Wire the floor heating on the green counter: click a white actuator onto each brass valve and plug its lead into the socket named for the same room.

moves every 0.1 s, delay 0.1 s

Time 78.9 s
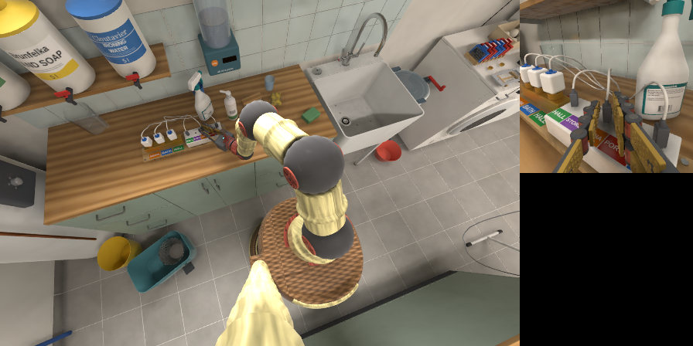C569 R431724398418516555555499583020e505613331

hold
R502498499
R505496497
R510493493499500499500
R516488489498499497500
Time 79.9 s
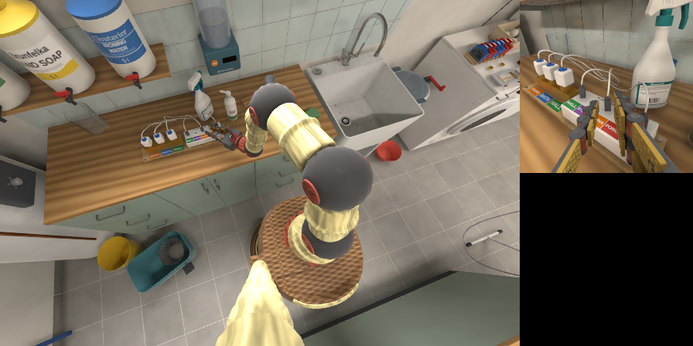C569 R444714389420533550552499585026e513594327

R535459478490494483540
R531462480490495484500
R526466484491496486500
R519474488493497489500
R512481493496497492500
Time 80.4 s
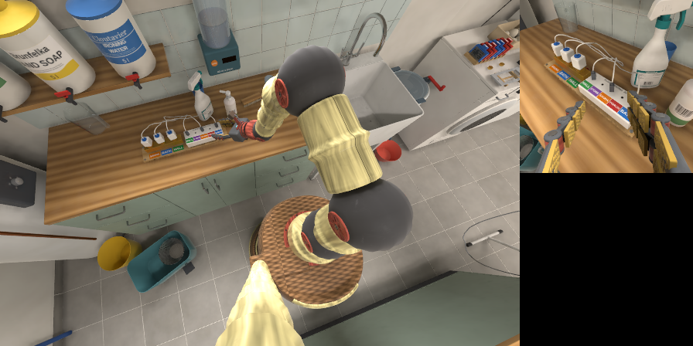C569 R458696380428559536545500589069e525562314

R507488496498498495500
R504494499499499498500
R502497499
hold
hold
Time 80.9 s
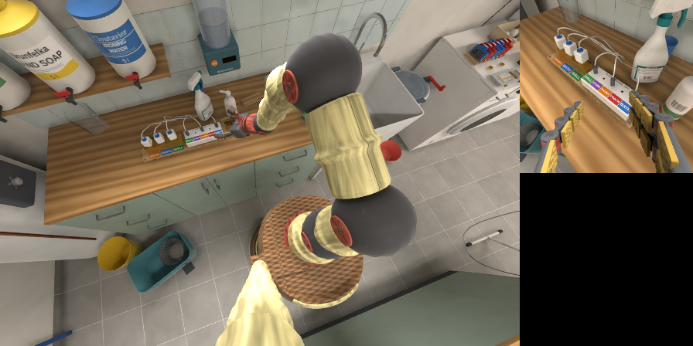C569 R461693378431565533544500590070e528555310

hold
hold
R502498499
hold
hold
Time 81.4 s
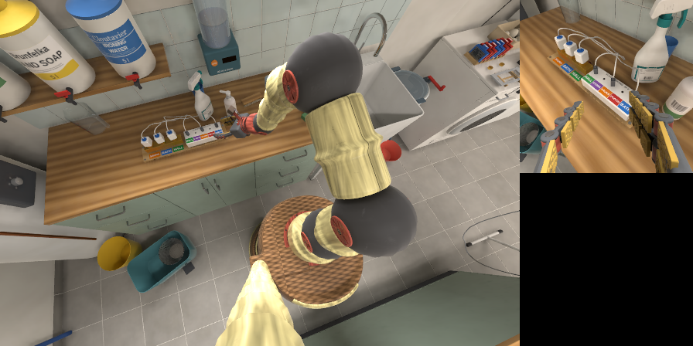C569 R461692378431564533543500590070e528555309

hold
hold
hold
hold
hold
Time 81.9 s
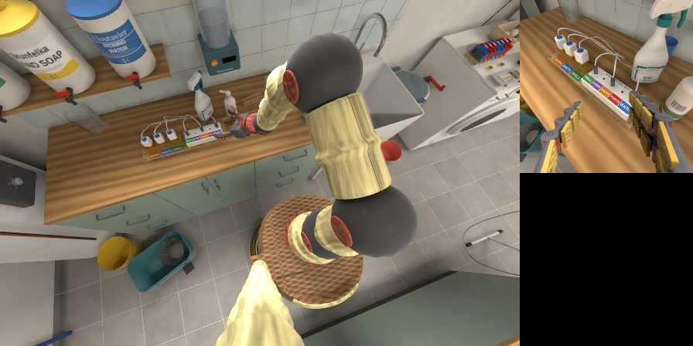C569 R461692378431564533543500590070e528555309

done
